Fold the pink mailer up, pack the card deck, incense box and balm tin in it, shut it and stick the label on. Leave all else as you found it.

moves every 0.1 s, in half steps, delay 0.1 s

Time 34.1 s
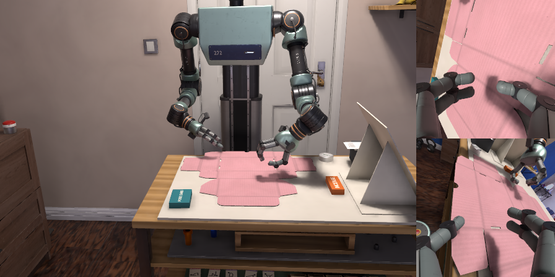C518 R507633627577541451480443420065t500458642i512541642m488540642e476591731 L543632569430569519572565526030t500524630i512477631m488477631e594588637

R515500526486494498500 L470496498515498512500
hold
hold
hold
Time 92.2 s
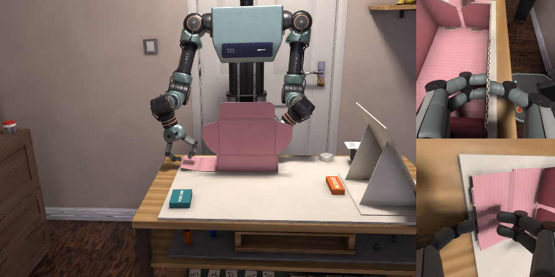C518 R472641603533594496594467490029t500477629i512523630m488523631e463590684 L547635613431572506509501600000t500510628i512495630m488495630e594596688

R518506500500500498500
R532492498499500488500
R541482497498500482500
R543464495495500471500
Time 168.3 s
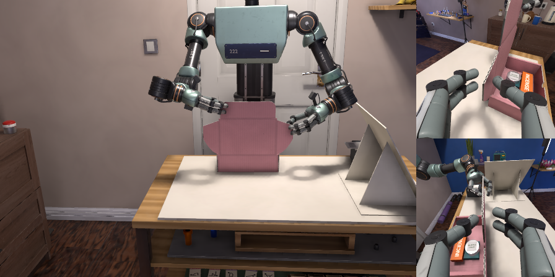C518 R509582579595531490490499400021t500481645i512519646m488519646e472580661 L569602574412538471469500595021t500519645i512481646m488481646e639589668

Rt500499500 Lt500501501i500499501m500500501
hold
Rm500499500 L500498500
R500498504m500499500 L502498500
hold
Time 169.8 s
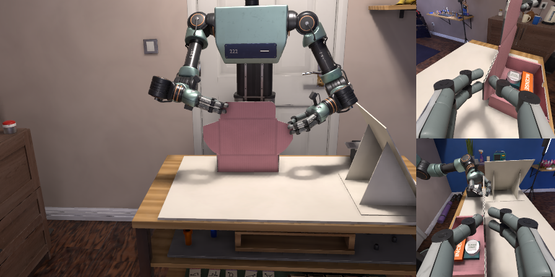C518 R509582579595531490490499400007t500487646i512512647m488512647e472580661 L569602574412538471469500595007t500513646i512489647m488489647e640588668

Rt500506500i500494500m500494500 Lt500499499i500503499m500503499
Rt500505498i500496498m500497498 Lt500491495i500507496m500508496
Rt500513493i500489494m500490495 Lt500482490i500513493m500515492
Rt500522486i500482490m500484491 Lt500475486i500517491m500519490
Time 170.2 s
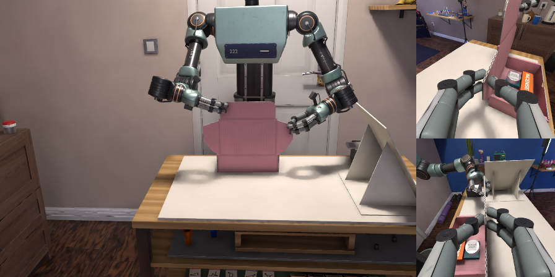C518 R509582579595531490490499400000t500491646i512508648m488508647e472580661 L569602574412538472469500595000t500510645i512494646m488492647e640588668

Rt500524485i500480489m500482490
R499500510482500502500i500479490m500481491
R499502524449500504500
R500506534423500507500m500482491
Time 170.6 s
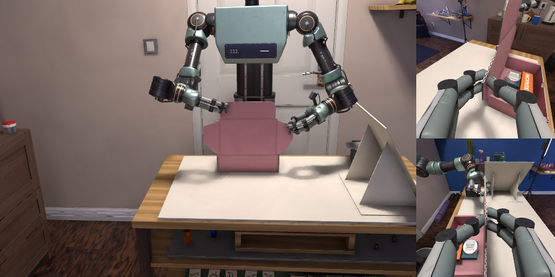C518 R510583579594531489490494401000t500493645i512508647m488507646e472581662 L569602574412538472469500595000t500509644i512495645m488493646e639589668

R501514540408500509500i500479489 Lm500519490
R501522538402500510500
R500530532402500510500i500476487m500485492
R499538524404500511500 L500498498500498500500
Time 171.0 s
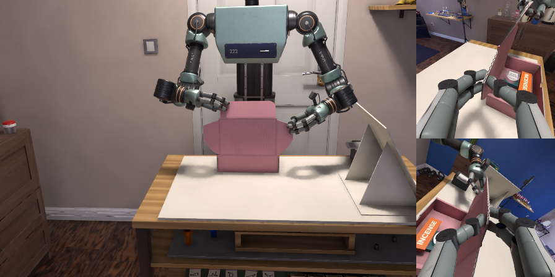C518 R510584587593522470492431428000t500493645i512510648m488505646e472590678 L569602575412538472469500595000t500509645i512496645m488492646e639589668

R498542518408500511500
R498542514412500510500
R497542508412502510500t500522487m500483491
R498540502414502510500
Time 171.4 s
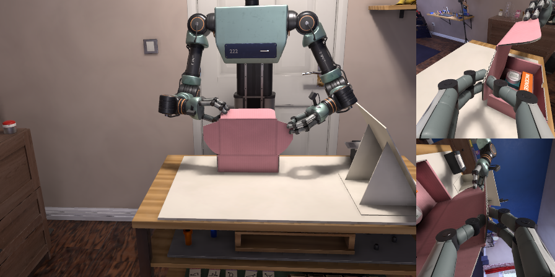C518 R511591590592504461498401484000t500494645i512509647m488507646e474594690 L569602574412538471469500595000t500509645i512495645m488493646e639589668

R496540498414500510500
R497536494414500510500
R495534487414502510500
R496530485422502509500
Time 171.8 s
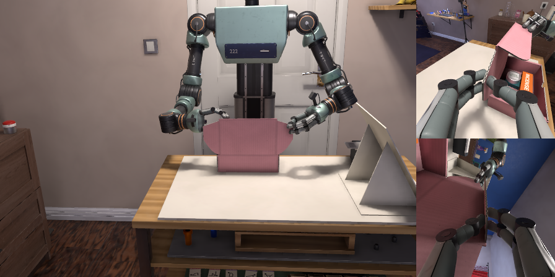C518 R511598589592486463504410544000t500494645i512508647m488507646e475594688 L569602574412538471469500595000t500509645i512495646m488493646e639589668

R495518489451500506500
hold
R498502502
hold
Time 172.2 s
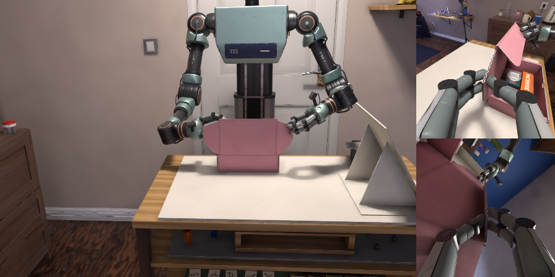C518 R510600587592478469506427568000t500494645i512508647m488507646e475591679 L569602574412538471469500595000t500509645i512495646m488493646e639589668

R498500504506502501500t500517491i500483492m500486494
R497490510535500496500t500506497i500494497m500495498
R498478516567500494500t500499500i500501500m500501500
R500470518584500492500t500498500i500502500m500502500
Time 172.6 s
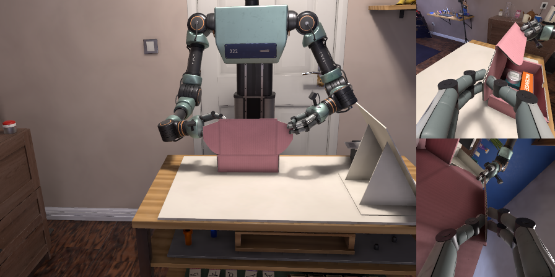C518 R510599588592482466505417556000t500493645i512509647m488507647e476592682 L569602574412538471469500595000t500509645i512495646m488493646e639589668

R500468514586500492500t500497500i500503500m500503500
R495468509584500492500t500496500i500503500m500504500
R485466508584500492500t500488500i500512499m500512499
R470466513571500492500t500487500i500514499m500514499
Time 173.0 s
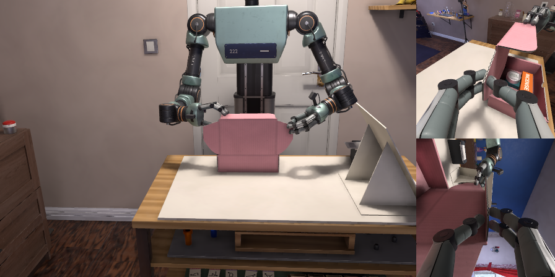C518 R510593590592501460500400499006t500489645i512513647m488512647e474595691 L569602574412538471469500595000t500509645i512495646m488493646e639589668

R451468518553500494500t500489500m500510500
R439478519545502495500i500504500
R438486513549506492500
R449496504556508491500i500498500
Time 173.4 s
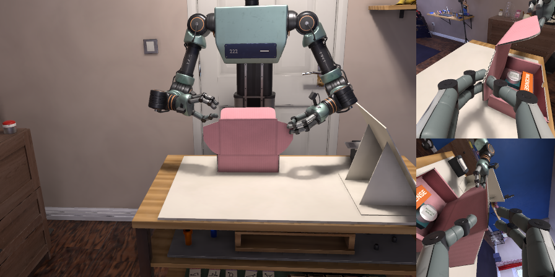C518 R499588593591513462496409459030t500477645i512525646m488523646e464592692 L569602574412538471469500595000t500509644i512495646m488493646e639589668

R464508494558510491500t500499500
R475518487558512491500
R480520485558514491500
R480520485560514489500
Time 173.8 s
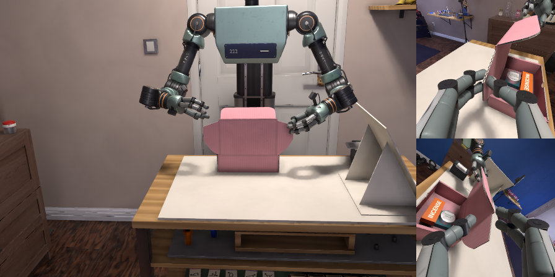C518 R492591591590522462486434427030t500476645i512524646m488523647e458589691 L569602574412538471469500595000t500509644i512495646m488493646e639589668

R480518485559514491500
R480518485558514491500
R480518485558514491500
R488520484554512490500
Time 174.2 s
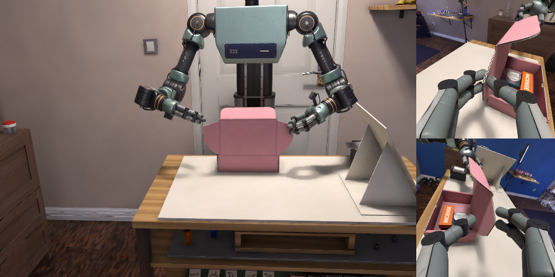C518 R487595588588532465474471408030t500476645i512523646m488523647e457587685 L569602574412538471469500595000t500508644i512495646m488493646e639589668

R504524480547510494500
R525524479533506496500
R540522483
R538516488
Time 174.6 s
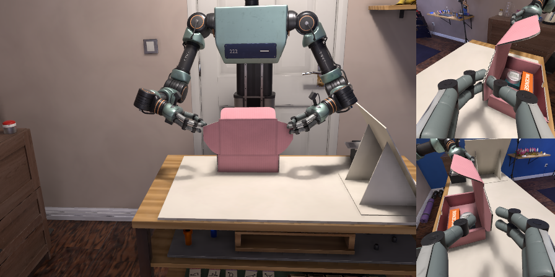C518 R489601583588537470468500405030t500476645i512523646m488523647e459586678 L569602574412538471469500595000t500508644i512495646m488493646e640589668

R521506496
hold
R500498502
hold
Rt500504500i500495500m500495500 Lt500479488i500515492
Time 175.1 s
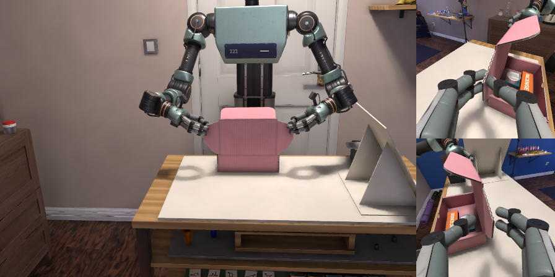C518 R493602582588537470467500405030t500476645i512523646m488523647e464587677 L569602574412538471469500595000t500508644i512495646m488493646e640589668

hold
Rt500504500m500495500
Rt500504500i500495500m500495500
Rt500504500i500495500m500495500
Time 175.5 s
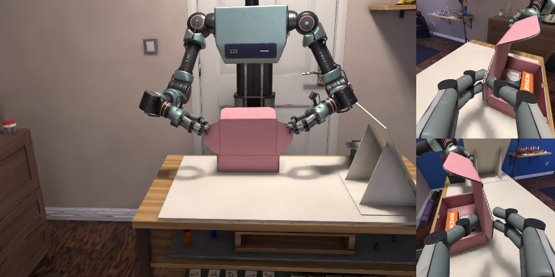C518 R493602582588537470467500405022t500480645i512519646m488518647e464587677 L569602574412538471469500595000t500509644i512495646m488493646e640589668

Rt500504500m500495500 Lt500480489i500514493m500518491
Rt500504500i500495500m500495500
Rt500504500i500495500m500495500
Rt500504500i500495500m500500499
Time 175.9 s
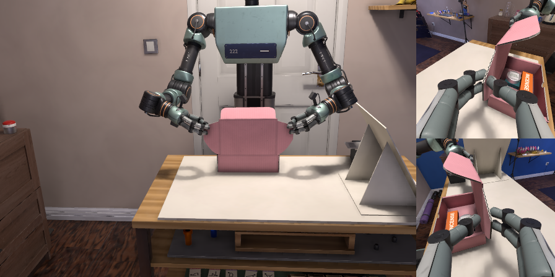C518 R493602582588537470467499405012t500484645i512514647m488514647e464587677 L569602574412538471469500595000t500509644i512495646m488493646e640589668

Rt500504500i500495500
Rt500504500i500499500m500502500
Rt500504500
Rt500504500i500501499
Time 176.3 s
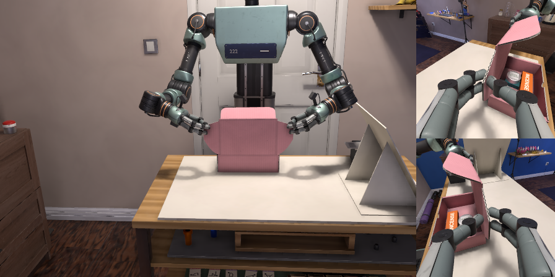C518 R493602582588537470467500405006t500489645i512511647m488514646e464587676 L569602574412538471469500595000t500509645i512495646m488493646e640589668

Rt500504500
Rt500501500i500499500m500499500
Rt500504498i500494498m500495498
Rt500511494i500488496m500489496
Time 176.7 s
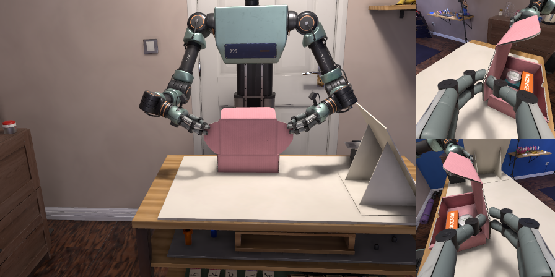C518 R493602582588537470467500405003t500493645i512512647m488514647e464587677 L569602574412538471469500595000t500509645i512495646m488493646e640589668

Rt500518489i500482492m500484493
Rt500518489i500483492m500485493
Rt500518489i500483492
R501498510500508500500t500518490m500486494 L501498510500496500500
R503500523500522500500 L499498522500492500500
